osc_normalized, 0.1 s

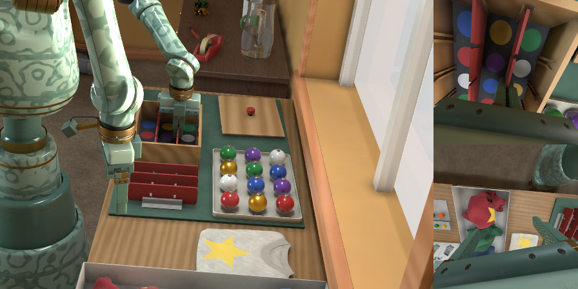R 154 -579 1021, 0 0 -100, 0 100 0, 110. L 429 -29 811, 0 0 -100, 96 -29 0, 3. Base. Camera -31 -1631 1768, 29 81 -51, 95 -29 9

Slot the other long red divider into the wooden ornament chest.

[0.000, 0.000, 0.000, 0.000, 0.000, 0.000, -1.00, 0.000, 0.000, 0.000, 0.000, 0.000, 0.000, 0.63, 0.000, 0.000, 0.000]
